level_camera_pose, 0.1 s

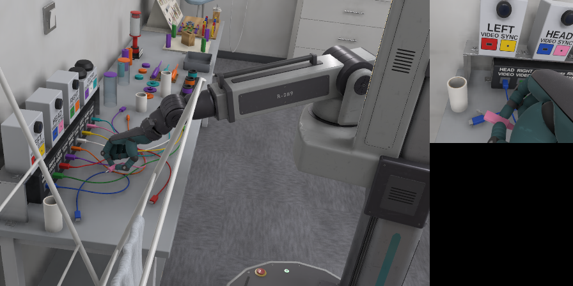R -196 723 1120, -22 88 -43, -89 0 46, 0, tips 19 37 104, 19 57 103, 7 33 70, -8 29 64, -17 31 57. Base. Camera 874, 5 48 88, 99 -10 0
R451681530478588457411500546000t500500500i500500500m500500500r500500500l500500500 B500500500

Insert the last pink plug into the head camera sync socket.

R450676532471588461420500561000t502516489i504486490r500500499l501500501
